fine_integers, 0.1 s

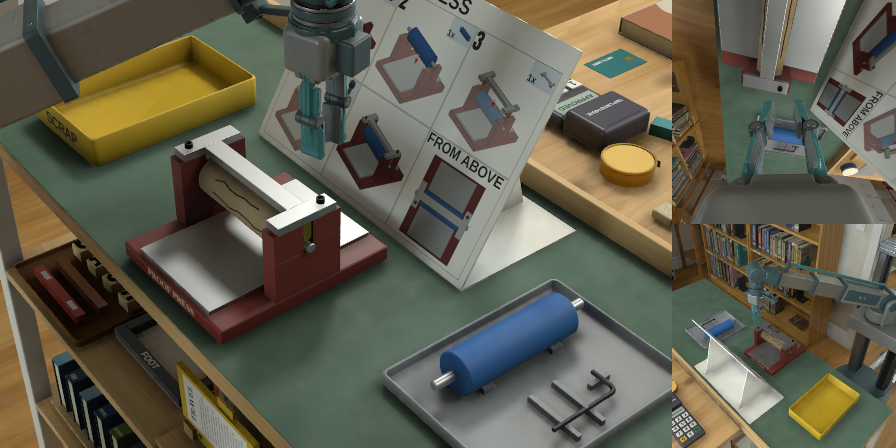R 676 -316 207, 0 0 -100, 96 26 0, 24. Base. Camera 70 -1090 832, 50 62 -60, 78 -62 0
67621,-31582,20704,19046,24976,-5,2448,0,0,0

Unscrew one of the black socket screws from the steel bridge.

67418,-31675,19304,19043,24980,-2,2448,-26,0,0
